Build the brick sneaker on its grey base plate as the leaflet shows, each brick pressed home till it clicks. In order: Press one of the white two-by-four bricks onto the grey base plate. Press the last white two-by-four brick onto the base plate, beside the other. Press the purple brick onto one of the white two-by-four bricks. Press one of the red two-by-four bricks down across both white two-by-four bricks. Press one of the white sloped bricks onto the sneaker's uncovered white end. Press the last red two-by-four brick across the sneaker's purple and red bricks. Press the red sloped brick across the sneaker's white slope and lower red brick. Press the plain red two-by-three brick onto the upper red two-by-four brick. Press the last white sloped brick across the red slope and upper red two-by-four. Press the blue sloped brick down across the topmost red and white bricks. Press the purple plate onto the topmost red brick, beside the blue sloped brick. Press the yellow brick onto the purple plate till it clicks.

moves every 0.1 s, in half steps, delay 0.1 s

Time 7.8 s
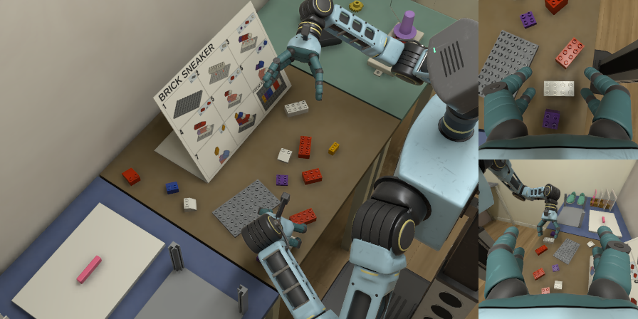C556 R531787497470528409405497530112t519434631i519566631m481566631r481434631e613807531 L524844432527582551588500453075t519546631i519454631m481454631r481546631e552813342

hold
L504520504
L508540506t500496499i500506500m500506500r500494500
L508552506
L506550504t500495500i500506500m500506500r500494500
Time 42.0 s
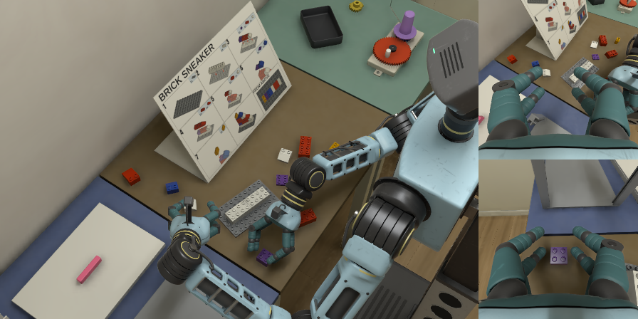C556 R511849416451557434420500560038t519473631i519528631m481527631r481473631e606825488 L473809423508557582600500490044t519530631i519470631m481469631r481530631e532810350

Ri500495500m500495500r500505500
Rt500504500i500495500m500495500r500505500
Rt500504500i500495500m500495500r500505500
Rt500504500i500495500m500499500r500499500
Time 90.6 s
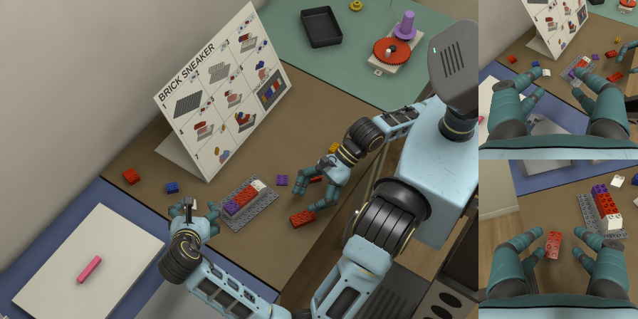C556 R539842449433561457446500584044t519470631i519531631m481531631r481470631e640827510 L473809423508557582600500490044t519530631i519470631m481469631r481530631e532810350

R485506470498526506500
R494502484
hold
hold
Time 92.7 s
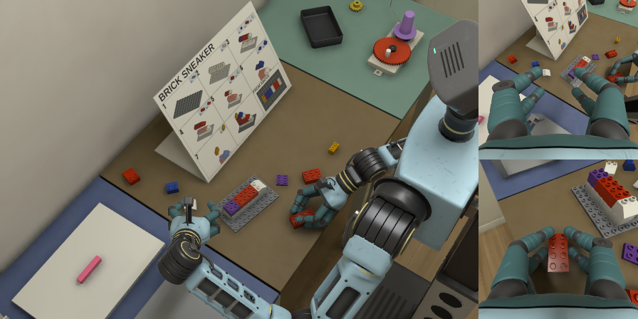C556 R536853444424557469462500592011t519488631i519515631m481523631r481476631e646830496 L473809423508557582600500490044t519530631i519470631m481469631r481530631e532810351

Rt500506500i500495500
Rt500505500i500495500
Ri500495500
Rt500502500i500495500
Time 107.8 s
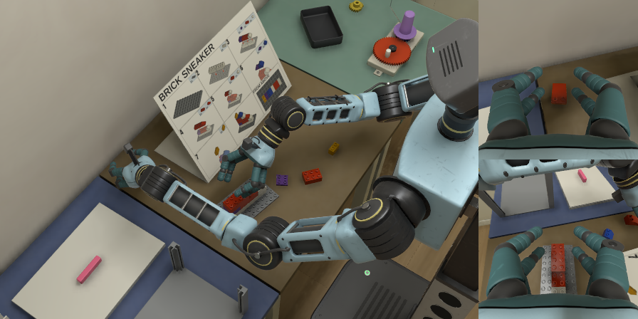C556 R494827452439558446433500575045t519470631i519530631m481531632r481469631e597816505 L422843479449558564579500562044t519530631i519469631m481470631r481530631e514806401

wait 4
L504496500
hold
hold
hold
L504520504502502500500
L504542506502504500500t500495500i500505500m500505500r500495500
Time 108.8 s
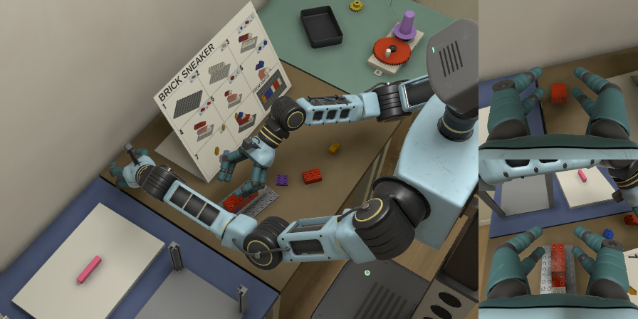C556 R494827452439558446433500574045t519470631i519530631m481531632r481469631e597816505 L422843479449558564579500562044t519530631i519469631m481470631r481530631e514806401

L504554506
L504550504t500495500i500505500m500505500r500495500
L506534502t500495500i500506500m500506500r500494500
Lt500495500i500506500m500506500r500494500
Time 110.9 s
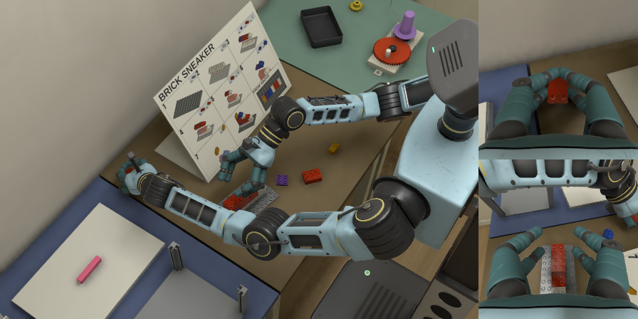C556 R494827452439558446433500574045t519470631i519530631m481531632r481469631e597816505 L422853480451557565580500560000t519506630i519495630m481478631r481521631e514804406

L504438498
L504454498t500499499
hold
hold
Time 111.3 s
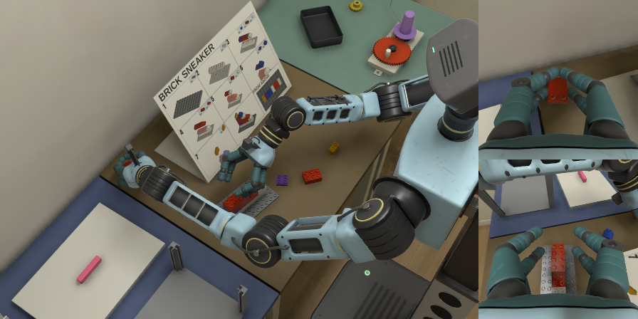C556 R494827452439558446433500574045t519470631i519530631m481531632r481469631e597816505 L422844480450557565580500561000t519508630i519494630m481477631r481522631e513805402

hold
Lt500498500i500503499
hold
hold
R528494515500496500500 L506468486500510500500
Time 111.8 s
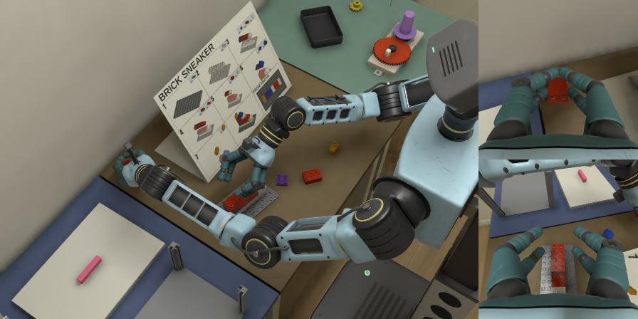C556 R494827452439558446433500574045t519470631i519530631m481531632r481469631e597816505 L422843480451557565580500560000t519507630i519494630m481477631r481522631e513805401

R557488531500494502500 L509438472500520500500e491498472
R587490548500490502500 L525408465500530500500
R605496558500488500500e583514562 L543392471500534500500
R615504564500486500500e597510566 L566390483500538500500
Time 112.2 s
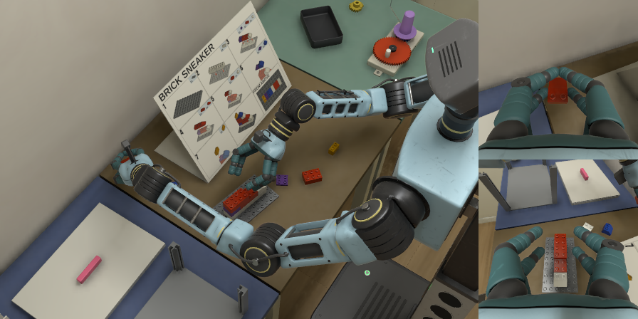C556 R502826457441558444431499572044t519470631i519530631m481531632r481469631e603818509 L424833476458557570586499552000t519507631i519494630m481477631r481522631e512805397

R619510566498486500500 L582396496500538500500
R621516565498486500500 L596406508500538500500
R621520565500486500500 L606416518500538500500
R621522565500486498500 L613426528500540500500
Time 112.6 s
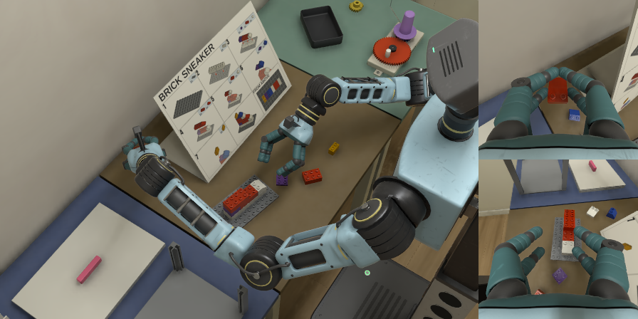C556 R521828468444557440426499567044t519470631i519530631m481531632r481469631e620820520 L437817476473557577594500533000t519507631i519494630m481477631r481522631e512805389

R619524566500486498500 L617438534500540500500
R617524566500486498500 L619448542500540498500e502504510
R613522562500488500500 L621458547500540498500e504506520
R597518552500490500500 L621466553500540498500e505504528
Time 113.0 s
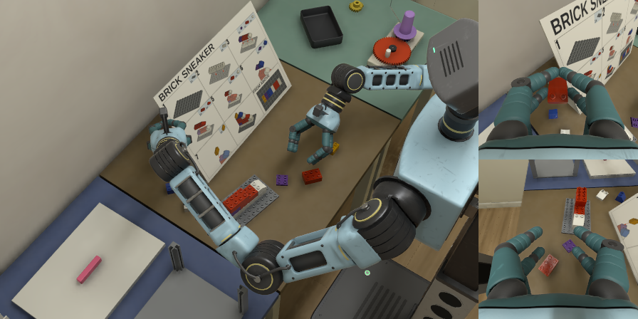C556 R541831479449558436422499562044t519470631i519530631m481531632r481469631e640816527 L456807482490558581599500513000t519507631i519494630m481477631r481522631e512806387

R579512540500492500500 L621472557500540500500e505502534
R551508525 L619478562500540500500e505502540
R526504513 L617484566500540498500e505500548
L614488572500538498500e507498554
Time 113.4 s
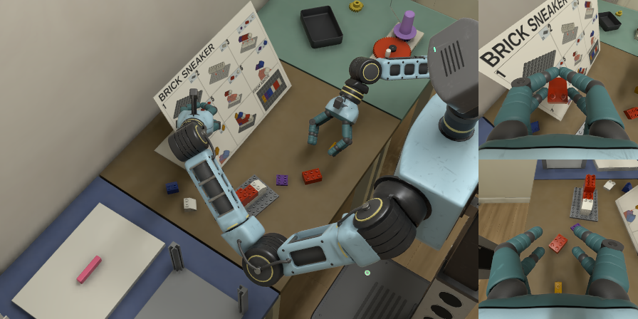C556 R553833485451557434419499559044t519470631i519530631m481531632r481469631e655809530 L476803491508558581600500491000t519507631i519494630m481477631r481522631e513807392

L612490574500536498500e507494560
L608490578502536500500e509492566
L606490582502534500500e511488572
L604488584502532500500e514482576
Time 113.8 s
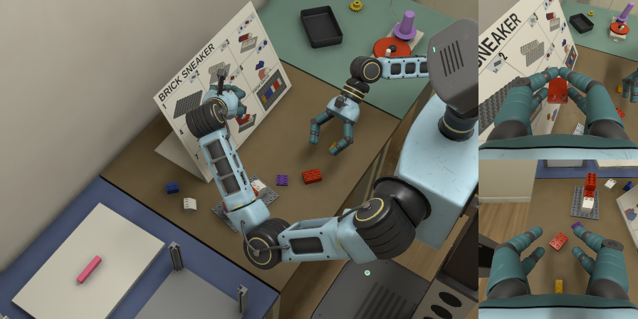C556 R553834486452557434419499559044t519470631i519530631m481531632r481469631e656809530 L494801504525558578596499470000t519507631i519494630m481477631r481522631e514806401

L602488586500530500500e516478580
L598486586500528500500e518472582
L592486584500526500500e522468582
L582484578500522500500
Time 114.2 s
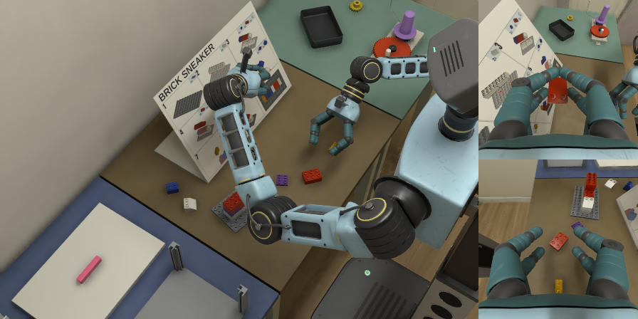C556 R553834486452557434419499559044t519470631i519530631m481531632r481469631e656809530 L511800518538558572589499454000t519507631i519494630m481477631r481522631e517803414

L571486567502518500500
L547490543
L524492521
hold
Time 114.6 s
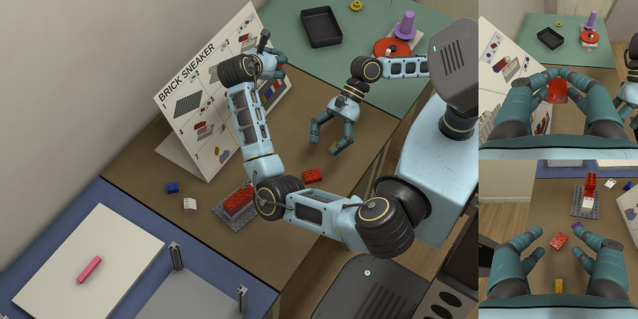C556 R553834486451557434419499559044t519470631i519530631m481531632r481469631e656809530 L522798529545557569584499446000t519507631i519494630m481477631r481522631e520798424

hold
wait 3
L500500496
R500500496 L498500494
hold
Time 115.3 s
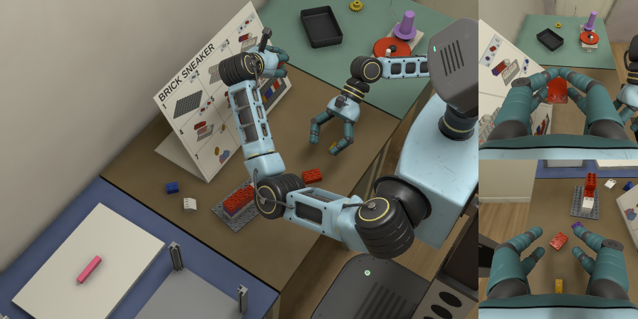C556 R553834486452557434419499559044t519470631i519530631m481531632r481469631e656809530 L522798530545557569584499446000t519507631i519494630m481477631r481522631e520797425

hold
hold
hold
hold
B499504499
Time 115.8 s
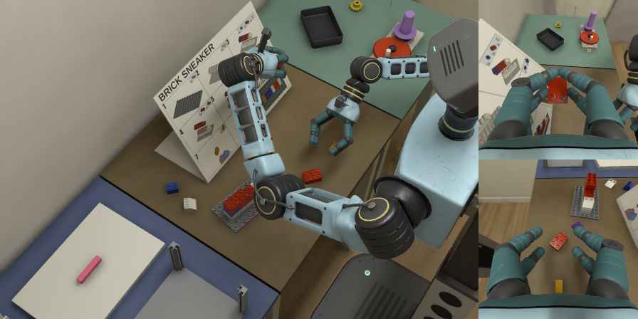C556 R553834486452557434419499559044t519470631i519530631m481531632r481469631e656809530 L522798529545557569584499446000t519507631i519494630m481477631r481522631e520797425

B497511496
L500498492 B494521492
R498498490 B492531488
R498498490500500500500 B490539485
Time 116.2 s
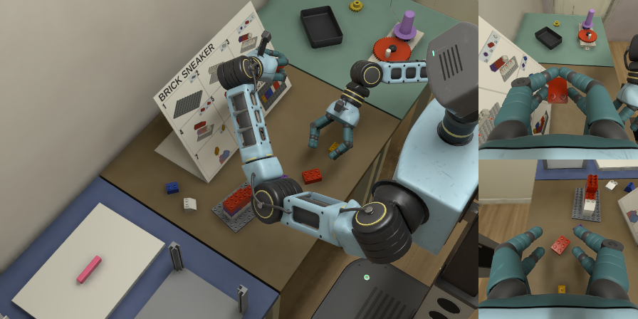C556 R552834481450557435420499560044t519470631i519530631m481531632r481469631e655809525 L521798525546557568583499445000t519507631i519494630m481477631r481522631e518798421

B489546483
B487553481
B486558478
B485562476
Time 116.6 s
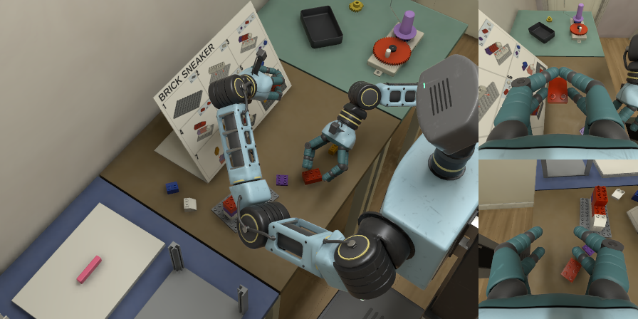C556 R546834464447557437424500564044t519470631i519530631m481531632r481469631e652809504 L518798509549557565580499440000t519507631i519494630m481477631r481522631e510798407

B484565476
B483566476
B484565475
B485563476
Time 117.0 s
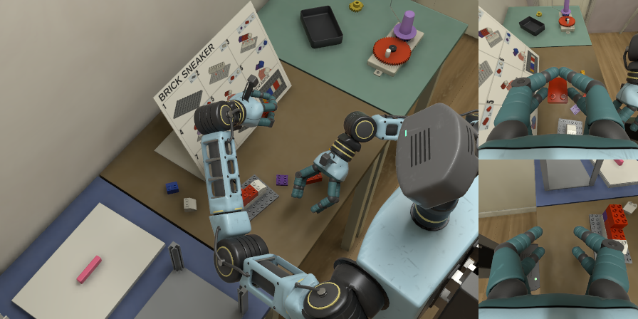C556 R538834441442557442429499570044t519470631i519530631m481531632r481469631e647809474 L514798489554557562575499434000t519507631i519494630m481477631r481522631e498798388

B485561477
B486556479
R502498498 B488550481
B489544484
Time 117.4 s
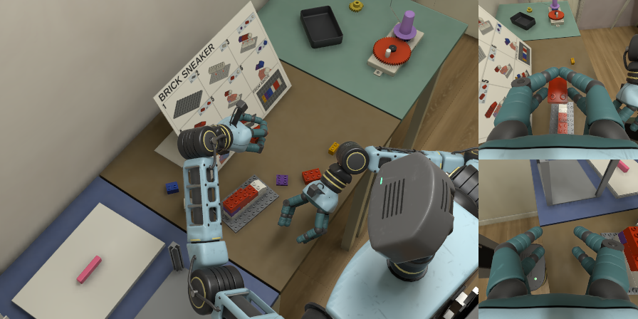C556 R529834422438557446434499575044t519470631i519530631m481531632r481469631e640809446 L508798471558557558571499429000t519507631i519494630m481477631r481522631e485798371

B491536486
B493527489
B495518493
B497509497
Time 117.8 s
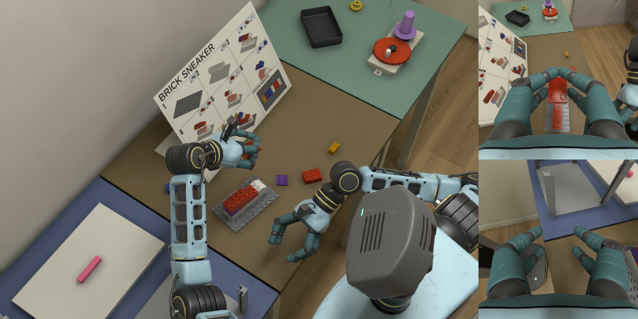C556 R523834411436557448437499577044t519470631i519530631m481531632r481469631e634809430 L504798461561557556568499427000t519507631i519494630m481477631r481522631e477798362

hold
hold
hold
hold
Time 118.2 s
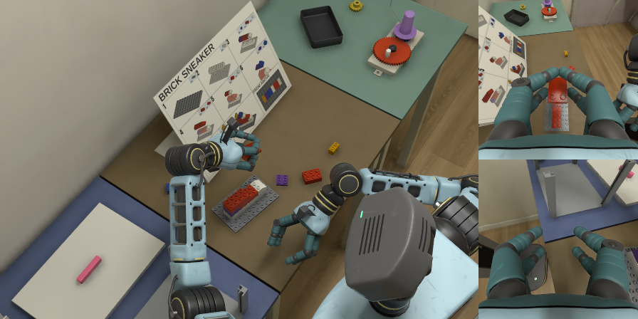C556 R523834411436557448437500577044t519470631i519530631m481531632r481469631e633809427 L504798461561557555568499426000t519507631i519494630m481477631r481522631e476798360

hold
hold
hold
hold
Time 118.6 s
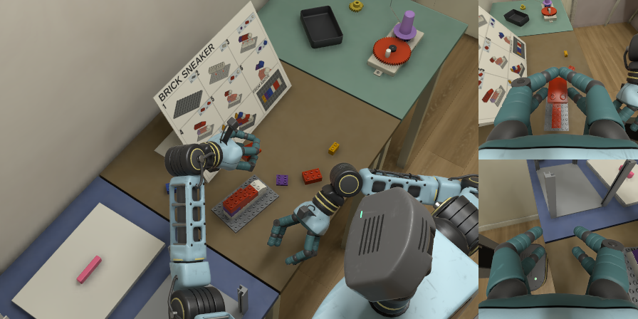C556 R523834410436557448437499577044t519470631i519530631m481531632r481469631e634809427 L504798460561557555568499426000t519507631i519494630m481477631r481522631e476798360

hold
E486501
E459502
E425503
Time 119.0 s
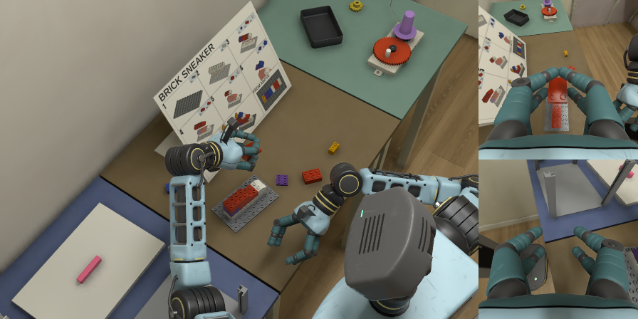C556 R523834410436557448437500577044t519470631i519530631m481531632r481469631e634809427 L504798460561557555568499426000t519507631i519494630m481477631r481522631e476798360

E396505
E378506
E376506
E391505
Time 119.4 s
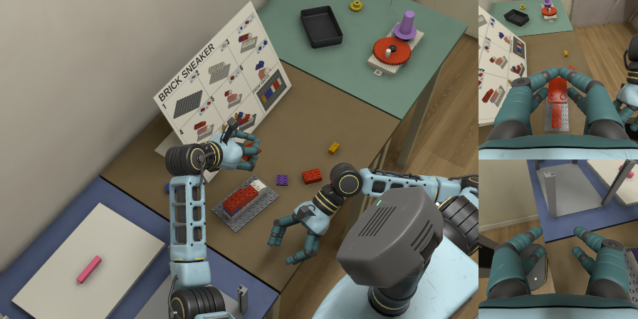C556 R523834410436557448437500577044t519470631i519530631m481531632r481469631e634809427 L504798460561557555568499426000t519507631i519494630m481477631r481522631e476798360

E422504
hold
hold
hold
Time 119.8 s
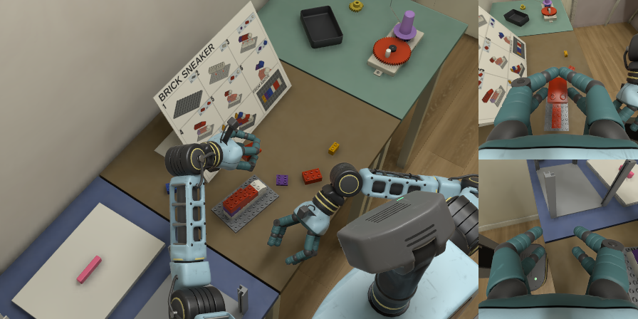C556 R523834410436557448437500577044t519470631i519530631m481531632r481469631e634809427 L504798460561557555568499426000t519507631i519494630m481477631r481522631e476798360

hold
hold
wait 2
L504530502500494500500
L507564508499488502500
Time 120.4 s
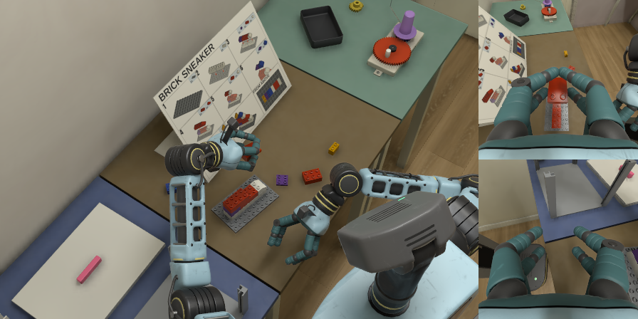C556 R523834410436557448437500577044t519470631i519530631m481531632r481469631e634809427 L504798460561557555568499426000t519507631i519494630m481477631r481522631e476798360

L510600512497494501500
L508620511500506500500
L503632506500510500500
L498632499501508498500e528528494
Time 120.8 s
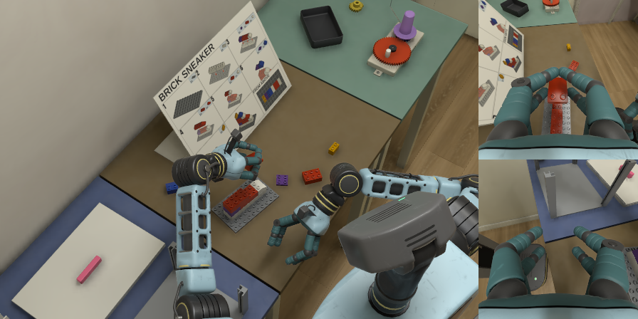C556 R523834410436557448437500577044t519470631i519530631m481531632r481469631e634809427 L505814463560558556569499427000t519507631i519494630m481477631r481522631e478802358

L497616494
L497594492501498498500
L499558493
L500530496
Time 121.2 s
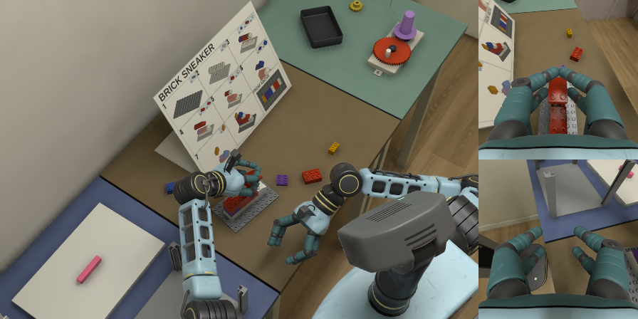C556 R523834410436557448437500577044t519470631i519530631m481531632r481469631e634809427 L505833463562557555567498426000t519507631i519494630m481477631r481522631e482806357

hold
hold
hold
hold
L501508494501500503500
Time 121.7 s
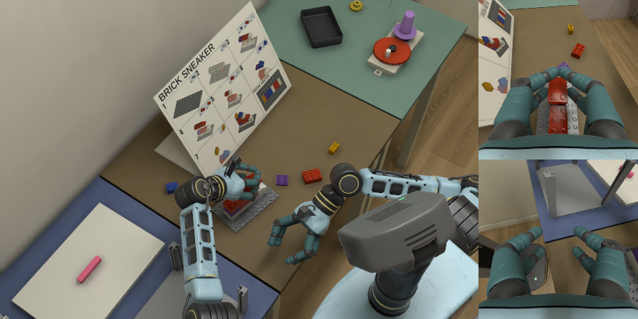C556 R523834410436557448437500577044t519470631i519530631m481531632r481469631e634809427 L505835463561557555568498426000t519507631i519494630m481477631r481522631e482807356

L502520492502502505500
L502528492
L500528496
L501518498500500500500
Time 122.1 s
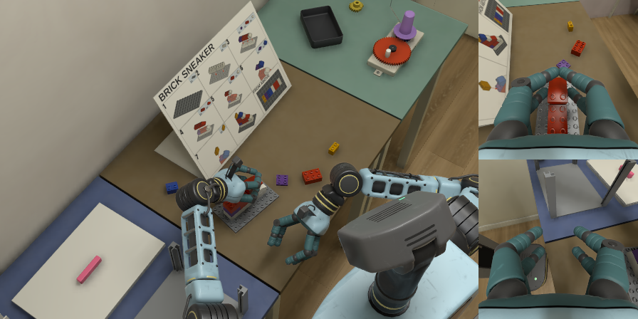C556 R523834410436557448437500577044t519470631i519530631m481531632r481469631e634809427 L505838462560558555567500426000t519507631i519494630m481477631r481522631e483808356

L501510498
hold
hold
hold
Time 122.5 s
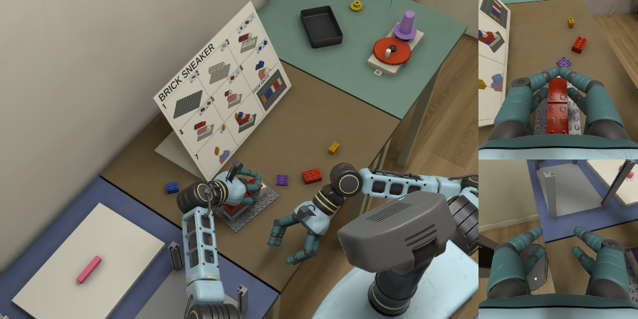C556 R523834410436557448437500577044t519470631i519530631m481531632r481469631e634809427 L505840462560558555567500426000t519507631i519494630m481477631r481522631e483808356

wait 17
L498498495
L497500494503500499500
hold
hold
L499500497
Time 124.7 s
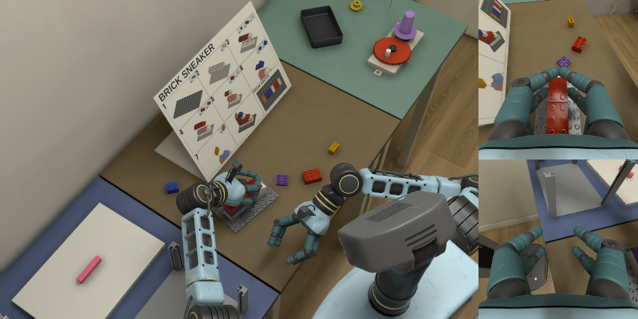C556 R523834410436557448437500577044t519470631i519530631m481531632r481469631e634809427 L505841462560557555567500426000t519507631i519494630m481477631r481522631e483809355

L499502497
hold
L500502496
L500502496
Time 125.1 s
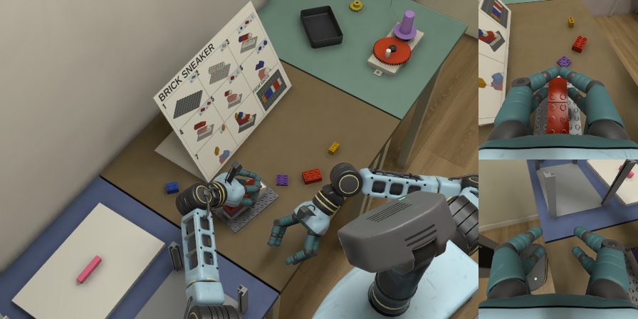C556 R523834410436557448437500577044t519470631i519530631m481531632r481469631e634809427 L505841462561557555567501426000t519507631i519494630m481477631r481522631e483809355

L500504496
hold
hold
hold
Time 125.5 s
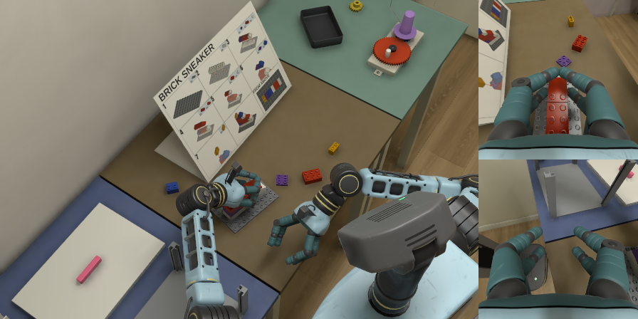C556 R523834410436557448437500577044t519470631i519530631m481531632r481469631e634809427 L505842462561557556567501426000t519507631i519494630m481477631r481521631e483809355

Lt500499499i500502499m500504499r500496499
Lt500505500i500495500m500502499r500499499
Lt500514501i500485501m500498500r500503500
Lt500519501i500480501m500496500r500505500
Lr500505500
hold
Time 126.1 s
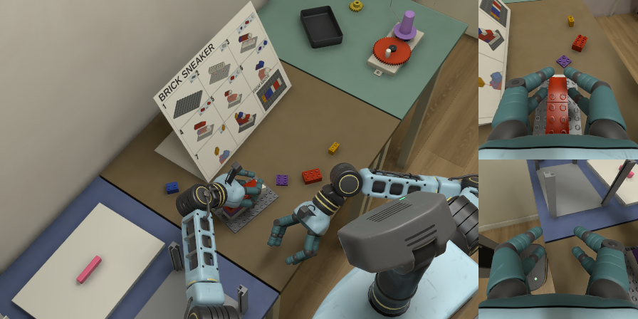C556 R523834410436557448437500577044t519470631i519530631m481531632r481469631e633809427 L505842462561557555567501426019t519519631i519483631m481476631r481523631e483809355

hold
hold
L499494497
L499482497
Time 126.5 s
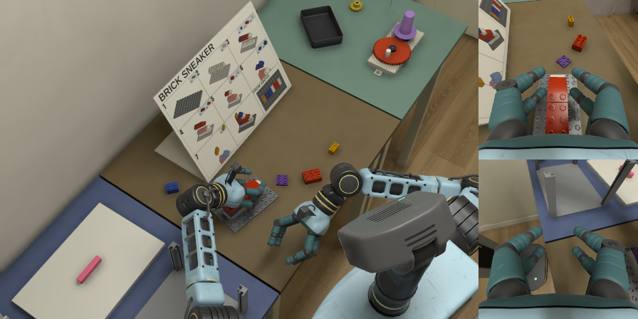C556 R523834410436557448437500577044t519470631i519530631m481531632r481469631e634809427 L505842462561557555567501426037t519527631i519474631m481473631r481527631e483809355

L501470498t500491500i500509500m500508500r500492500
L504464502t500488500i500513500m500511500r500489500
L505466503t500488500m500511500r500489500
L507476504t500494499i500506499m500504500r500495500
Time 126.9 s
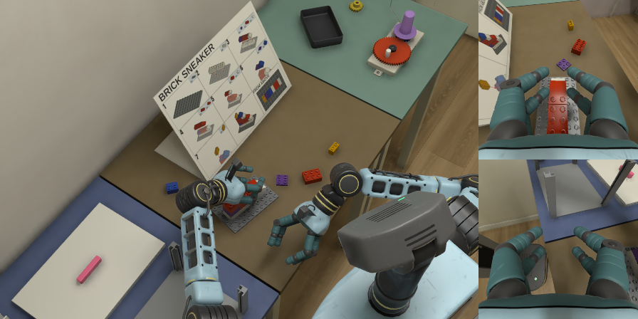C556 R523834410436557448437500577044t519470631i519530631m481531632r481469631e634809427 L505838462560557556567501426021t519518631i519481632m481480631r481520631e482809355

L507486504i500503499m500504500r500495500
L505494503t500497499i500505498m500504499r500496499
Lt500500501i500501500m500501500r500499500
Lt500498500i500503499m500503499r500497499
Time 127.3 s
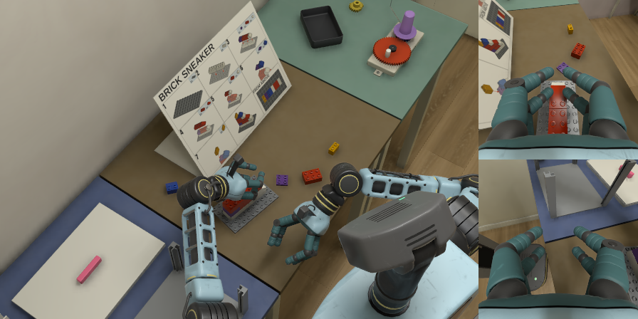C556 R523834410436557448437500577044t519470631i519530631m481531632r481469631e634809427 L506836463561557555567501426010t519514630i519487630m481485631r481514631e482807356

Lt500500501i500499501m500500501r500500501
Lt500497499i500503499m500504499r500496499
Lt500499500i500499501m500499501r500500501
Lt500496499i500504499m500504499r500496499
L499502497t500500501i500499501m500500501r500500501
L499510497t500496500i500504500m500504500r500496500
L499518497t500496501i500503501
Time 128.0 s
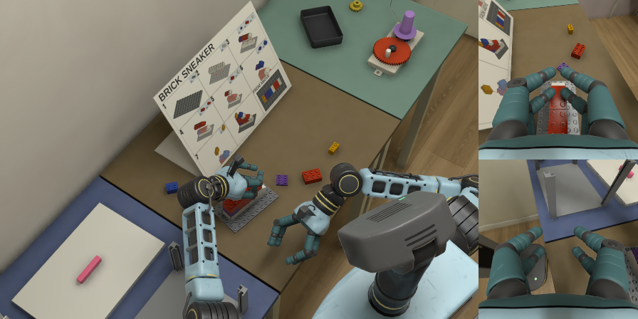C556 R523834410436557448437500577044t519470631i519530631m481531632r481469631e634809427 L506836463561557555567501426006t519511631i519489630m481488631r481512631e483807356

L502522496t500495500i500504500m500504500r500496500
L502522496t500495500i500504500m500504500r500496500
L501518498i500504500m500504500r500496500
L499518497i500504500m500504500r500496500
